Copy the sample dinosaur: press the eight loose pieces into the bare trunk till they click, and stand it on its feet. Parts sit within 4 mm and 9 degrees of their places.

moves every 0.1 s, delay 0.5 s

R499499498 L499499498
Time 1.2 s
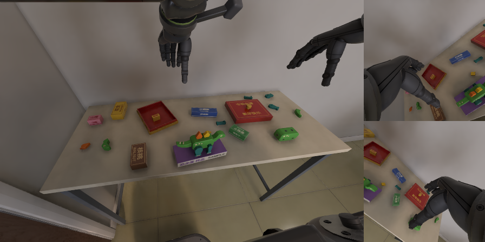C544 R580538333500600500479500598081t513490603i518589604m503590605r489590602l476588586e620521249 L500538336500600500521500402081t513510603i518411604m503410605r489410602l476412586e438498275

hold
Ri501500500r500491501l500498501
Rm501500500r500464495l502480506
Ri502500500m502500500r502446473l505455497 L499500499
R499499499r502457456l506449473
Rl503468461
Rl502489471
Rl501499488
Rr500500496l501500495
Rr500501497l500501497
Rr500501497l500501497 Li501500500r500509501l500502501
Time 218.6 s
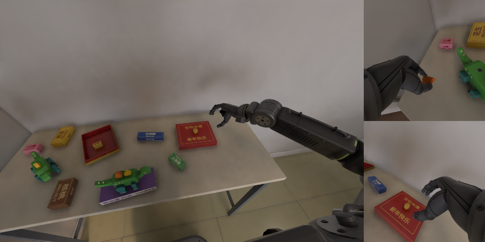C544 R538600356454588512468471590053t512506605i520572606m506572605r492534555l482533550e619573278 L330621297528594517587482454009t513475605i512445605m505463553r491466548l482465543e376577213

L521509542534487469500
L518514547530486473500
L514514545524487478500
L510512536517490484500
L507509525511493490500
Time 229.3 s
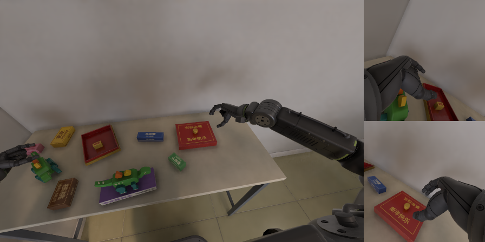C544 R538600356454588512468472590053t512506605i520572606m506572605r492534555l482533550e619573278 L364608322568527568568512428042t513499605i513425606m505464560r491465552l481466547e401615223

L572487510495517533500
L563488508496515529500
L549491505498511522500
L534493503499508515500
L520495502500505508500
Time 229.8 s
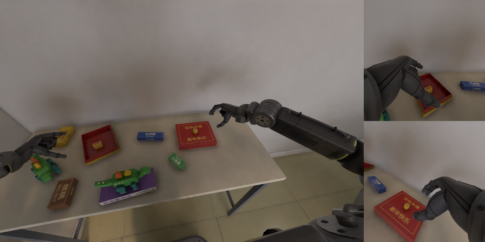C544 R538600356454588512468472590053t512506605i520572606m506572605r492534555l482533550e619573278 L393603326558569543536526410061t513511603i512411604m505463562r491466555l482466549e394609219

hold
hold
hold
L500500499500500500500
hold
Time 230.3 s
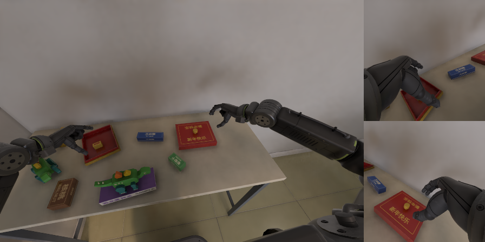C544 R537600356454588512468472590053t512506605i520572606m506572605r492534555l482533550e619573278 L414600328538587531511529405061t513510603i512411604m505463562r491466555l482466549e389603226

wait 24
L500492498501503501500
L500484498502505502500
L500468498502507503500
L500456498501506503500
L500447499500502501500e481468519
L500446499499498500500e478459516
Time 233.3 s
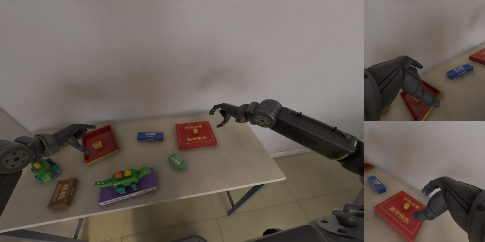C544 R538600356454588512468471590053t512506605i520572606m506572605r492534555l482533550e619573278 L416600329536588531509529405061t513510603i512411604m505463562r491466555l482466549e389603228

L500454499499495498500e480462510
L500466498499494497500e486470506
L500481498500495497500e492482502
L500491499500497498500e497492502
hold
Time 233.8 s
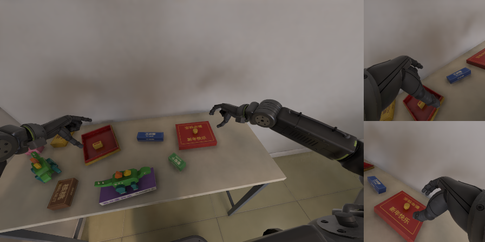C544 R538600356454588512468471590053t512506605i520572606m506572605r492534555l482533550e619573278 L416588329536589529502531405061t513510603i512411604m505463562r491466555l482466549e384596232

hold
hold
hold
hold
hold
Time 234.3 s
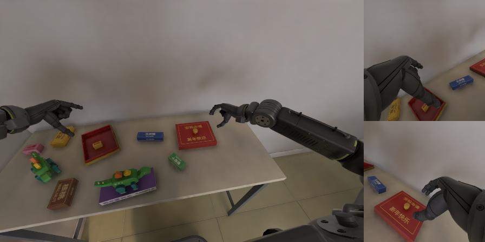C544 R538600356454588512468471590053t512506605i520572606m506572605r492534555l482533550e619573278 L416575329536588531509529405061t513510603i512411604m505463562r491466555l482466549e379585234

hold
hold
hold
hold
hold
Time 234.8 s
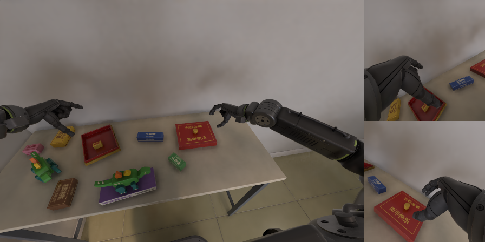C544 R538600356454588512468471590053t512506605i520572606m506572605r492534555l482533550e619573278 L416575329536588531509529405061t513510603i512411604m505463562r491466555l482466549e379585234

hold
hold
hold
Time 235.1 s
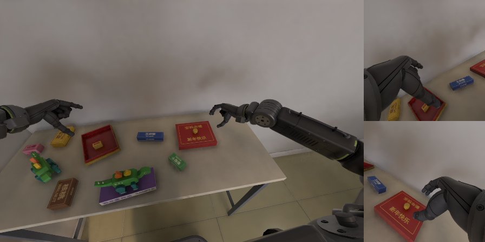C544 R538600356454588512468471590053t512506605i520572606m506572605r492534555l482533550e619573278 L416575329536588531509529405061t513510603i512411604m505463562r491466555l482466549e379585234

hold
hold
hold
hold
hold
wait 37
done
